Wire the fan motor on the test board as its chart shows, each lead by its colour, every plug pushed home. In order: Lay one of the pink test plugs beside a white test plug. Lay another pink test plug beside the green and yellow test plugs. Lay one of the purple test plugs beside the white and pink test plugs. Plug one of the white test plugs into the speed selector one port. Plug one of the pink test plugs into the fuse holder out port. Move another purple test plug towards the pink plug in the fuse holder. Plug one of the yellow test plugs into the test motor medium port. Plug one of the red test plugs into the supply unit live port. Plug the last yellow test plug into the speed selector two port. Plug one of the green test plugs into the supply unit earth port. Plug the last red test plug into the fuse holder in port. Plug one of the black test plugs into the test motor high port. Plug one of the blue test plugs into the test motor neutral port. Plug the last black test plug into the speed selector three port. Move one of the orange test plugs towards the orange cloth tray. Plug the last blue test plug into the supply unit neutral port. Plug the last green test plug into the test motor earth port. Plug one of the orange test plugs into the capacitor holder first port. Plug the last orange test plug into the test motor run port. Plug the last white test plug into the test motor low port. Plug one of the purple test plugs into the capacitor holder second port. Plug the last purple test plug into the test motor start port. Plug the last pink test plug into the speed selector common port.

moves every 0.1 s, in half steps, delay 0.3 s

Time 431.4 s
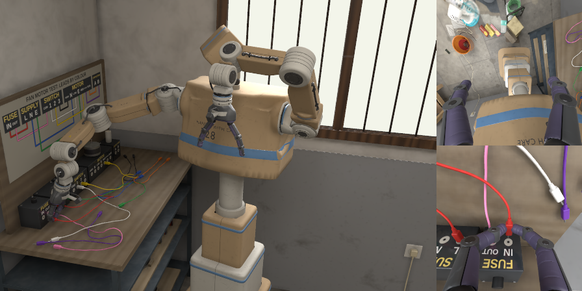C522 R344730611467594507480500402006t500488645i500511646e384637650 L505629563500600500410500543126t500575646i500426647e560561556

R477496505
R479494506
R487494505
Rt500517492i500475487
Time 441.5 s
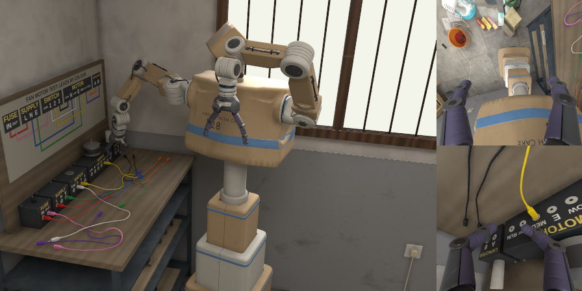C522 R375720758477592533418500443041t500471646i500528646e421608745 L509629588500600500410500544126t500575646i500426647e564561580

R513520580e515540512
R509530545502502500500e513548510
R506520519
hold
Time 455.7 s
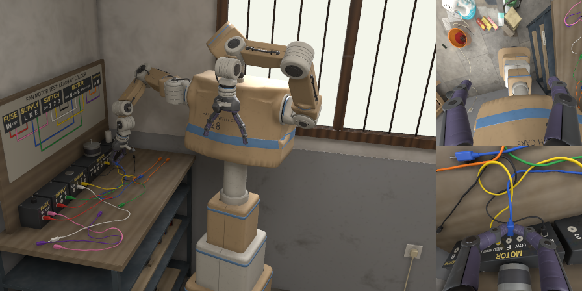C522 R377721720469594515456500410005t500491644i500513645e419616745 L510629588500600500410500544126t500575646i500426647e564561580

R488526503
R500504502500500500500
hold
hold
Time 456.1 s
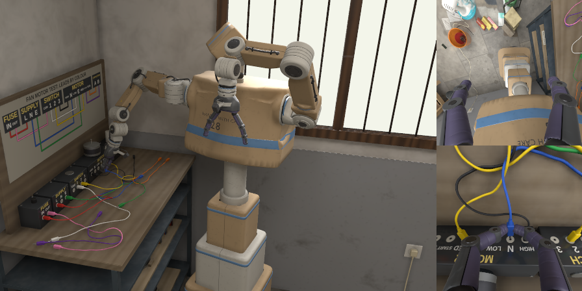C522 R367730718465593509475500403005t500491644i500513645e415621742 L509629588500600500410500544126t500575646i500426647e564561580

hold
R502498500
R498498502
R488498503
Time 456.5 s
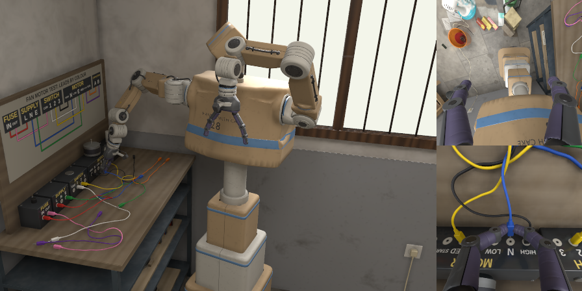C522 R367730718465593509475500403005t500491644i500513645e414621741 L510629588500600500410500544126t500575646i500426647e564561580

R481498504
R479498504
R483498504
R494496503
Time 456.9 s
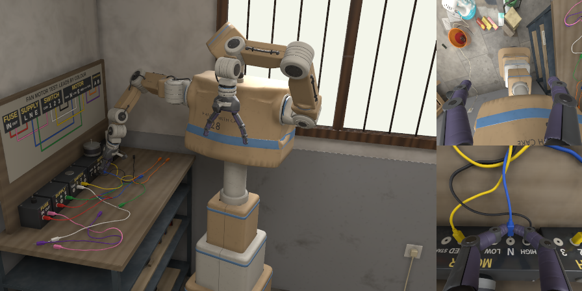C522 R365730718465593509475500403005t500491644i500513645e413622740 L509629588500600500410500544126t500575646i500426647e564561580

hold
hold
R486498502
R475500505
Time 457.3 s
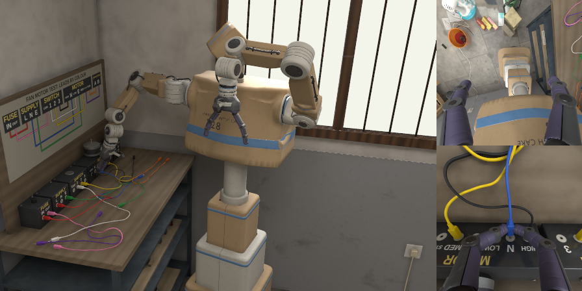C522 R363730719465593509476500403005t500491644i500512645e412622740 L510629588500600500410500544126t500575646i500426647e564561580

R471500505
R473500503
R473500503
hold
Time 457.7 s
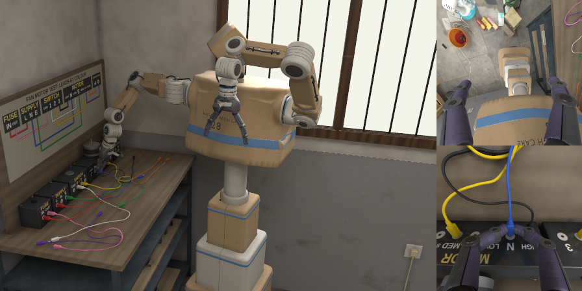C522 R361730719466594508476500403005t500491644i500512645e411622738 L510629588500600500410500544126t500575646i500426647e563561581

hold
hold
R496500502
R506500499
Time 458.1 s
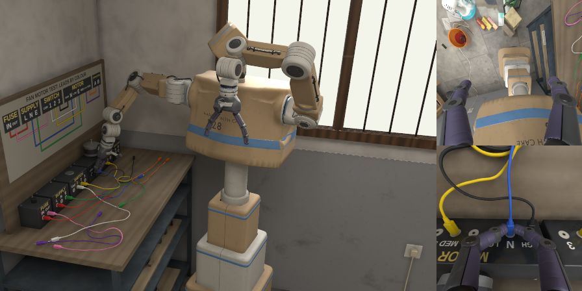C522 R360730719466594508476500403005t500491644i500512645e410622738 L510629588500600500410500544126t500575646i500426647e563561581

R508500499
hold
hold
hold
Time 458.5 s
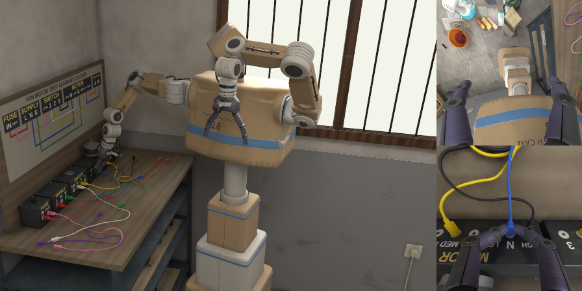C522 R360730719465593508475499403005t500491644i500512645e411622739 L509629588500600500410500544126t500575646i500426647e563561581

R504496500500500500500
hold
hold
hold
R506498501502500500500t500525484i500461474
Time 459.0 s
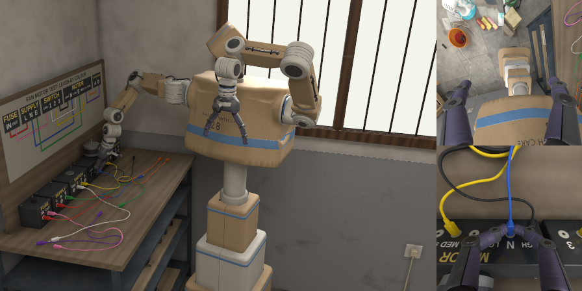C522 R360730719465593508475499403005t500491644i500512645e411621739 L509629588500600500410500544126t500575646i500426647e564561580

Rt500511495i500482492
Rt500499500i500501500
R508494499t500497500i500503500
R518476498t500496500i500504500
R528454501t500485500i500514500
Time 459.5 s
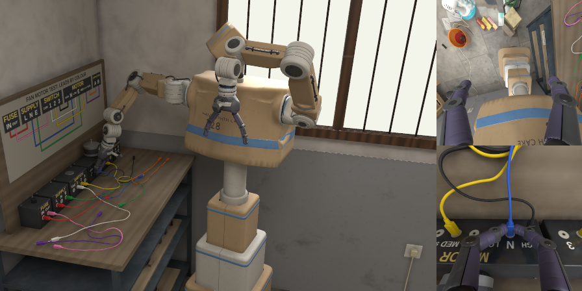C522 R360730719465593509475500403007t500490644i500513645e411621739 L509629588500600500410500544126t500575646i500426647e564561580

R541442527502504500500t500484501i500513501
R550446554500512498500i500509501
R550466576498528498500e556476535
R542490589498544498500t500499501e543496525
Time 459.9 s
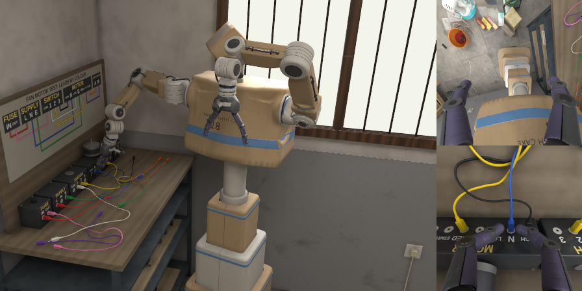C522 R366722721465593510474501403032t500476645i500524646e417617744 L509629588500600500410500544126t500575646i500426647e564561580

R537500595498552498500e536500518
R538502593498554498500e529500513
R539500597498554498500e531502514
R539500595498552498500e527506511
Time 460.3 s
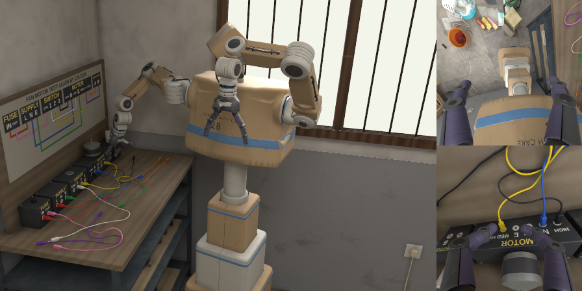C522 R375719739471594518448500415039t500472646i500527647e428614750 L510629588500600500410500544126t500575646i500426647e564561580

R541500597498556498500e521508508
R538502593498554498500e511512505
R535504597498554498500e510518503
R534508590498550500500e504520502
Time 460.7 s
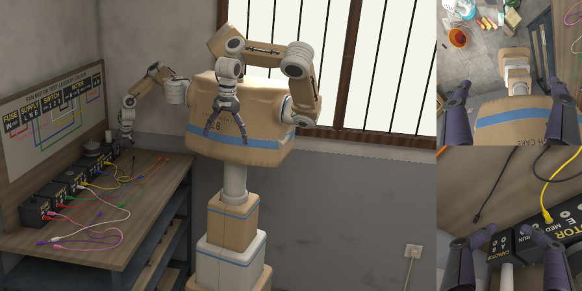C522 R383719761482595526417500444039t500472646i500527647e435614753 L510629588500600500410500544126t500575646i500426647e564561580

R527522563500534500500e496528498
R516530536500518500500e490536497
R506520515
R504504504
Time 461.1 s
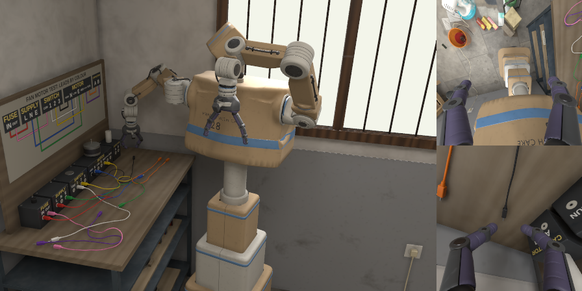C522 R390723780493595529403500476039t500472646i500527647e436619753 L510629588500600500410500544126t500575646i500426647e564561580

hold
hold
hold
hold
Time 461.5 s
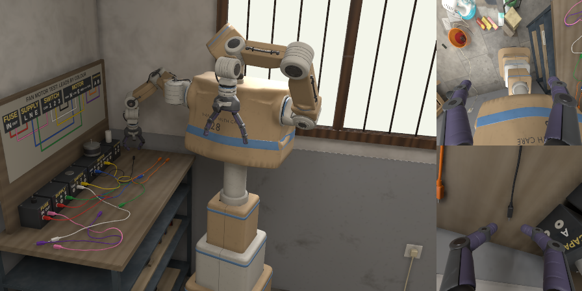C522 R391726782494596529402500478039t500472646i500527647e436622753 L510629588500600500410500544126t500575646i500426647e564561581

R500498498
hold
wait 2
R502514500500506500500t500505500i500495500
R500530500500510500500
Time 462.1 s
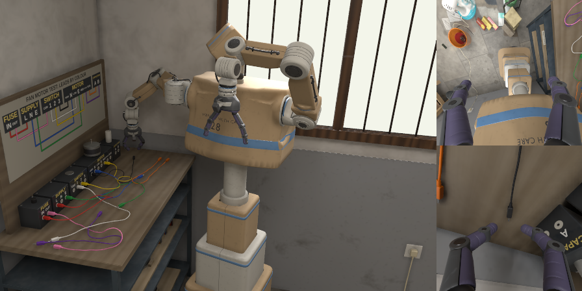C522 R391726781494595529402500478039t500472646i500527647e436622753 L510629588500600500410500544126t500575646i500426647e564561581

R500538498500508500500t500505500i500495500
R502538498500506500500t500505500i500495500
R502530500t500505500i500495500
R502524500t500505500i500495500
